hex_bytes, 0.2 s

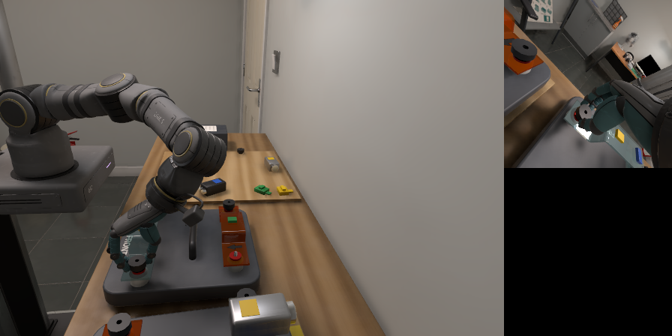R -173 350 392, 0 100 0, -99 0 -16, 18, tips 6 23 103, 20 54 105, 4 54 105. Base. Camera 424, 2 40 92, 100 -5 0

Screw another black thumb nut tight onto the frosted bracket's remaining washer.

80080080080C7FD6A7C0C7D77B080E80183480A7F7822808800800800
